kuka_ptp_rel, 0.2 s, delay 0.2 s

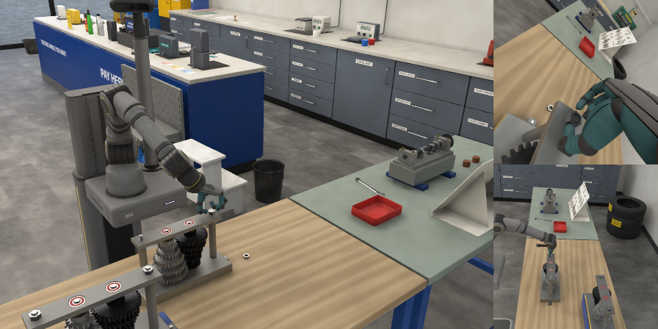R joints 25 27 30 95 28 55 -92, 496 97 1009, 0 -1 -100, 21 98 0, 16, tips 14 20 90, 14 60 91, 6 37 62. Torso joints 572. Base. Camera 1565 -546 1733, -74 53 -41, 59 81 0

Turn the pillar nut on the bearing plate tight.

PTP_REL {A1 -3.44, A2 6.02, A3 1.13, A4 -9.36, A5 -5.91, A6 10.74, A7 -8.38}
GRIP(16.6)
